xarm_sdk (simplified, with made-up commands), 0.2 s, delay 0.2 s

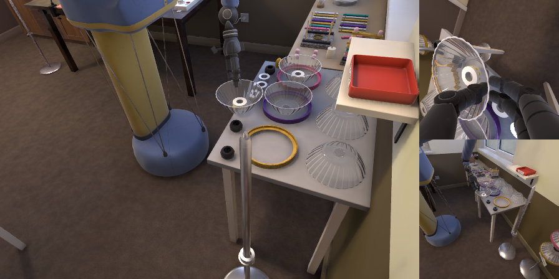R 621 -114 838, 31 -42 -86, -50 69 -52, 0, tips 0 -10 176, 15 7 178, -15 8 178. Base. Camera 1082 -972 1500, -42 56 -71, 85 51 -10
arm.set_servo_cartesian([621.3, -114.5, 838.2, -148.9, 0.2, -144.1])
arm.set_gripper_position(0)
arm.move_thumb(0.0, -10.0, 175.8)
arm.move_index(15.2, 7.4, 177.5)
arm.move_middle(-15.2, 7.7, 177.6)
base.move(0.0, 0.0, 0.0)

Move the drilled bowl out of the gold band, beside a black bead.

arm.set_servo_cartesian([621.1, -115.4, 806.5, -148.3, 0.9, -144.1])
arm.move_thumb(0.0, 16.5, 160.3)
arm.move_index(15.2, -14.5, 166.6)
arm.move_middle(-15.2, -14.2, 166.0)
